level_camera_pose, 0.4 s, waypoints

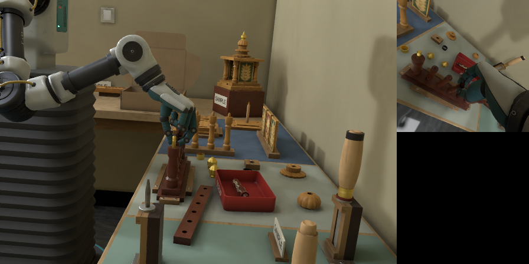R -37 225 857, 0 100 0, 100 0 -4, 9, tips 15 35 124, 24 60 126, 6 57 125, -10 43 57, -22 41 51. Base. Camera 1117, 2 23 97, 100 -7 0
R491556464500600500600500496009t500500500i500500500m500500500r500500500l500500500 B500500500

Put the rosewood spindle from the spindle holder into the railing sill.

R491557464500600500600500496000t500502499i500498499m501500500
